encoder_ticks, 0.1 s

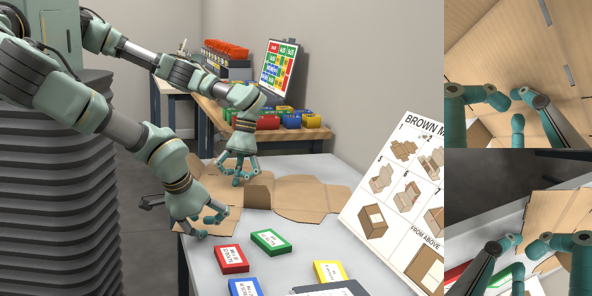R joints 83 50 -119 91 105 -34 -23, 535 -246 13, 25 40 -88, 34 81 47, 10, tips 0 0 147, 17 10 108, -16 10 108. L joints 64 15 -73 58 109 -96 -22, 568 65 10, -12 -26 -96, -3 97 -25, 13, tips 0 -6 142, 17 -10 109, -16 -9 108. Torso joints 363. Base. Camera 703 -1127 478, -14 95 -29, 99 15 2
2989,2615,698,3086,3243,1665,1790,10,0,0,147,17,10,108,-16,10,108,2778,2218,1214,2703,3290,953,1798,13,0,-6,142,17,-10,109,-16,-9,108,363,0,0,2048

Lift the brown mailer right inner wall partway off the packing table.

2994,2606,692,3091,3226,1667,1819,10,0,-1,147,17,10,108,-16,10,108,2764,2203,1205,2669,3278,955,1784,33,0,36,157,17,-10,109,-16,-9,108,362,0,0,2048
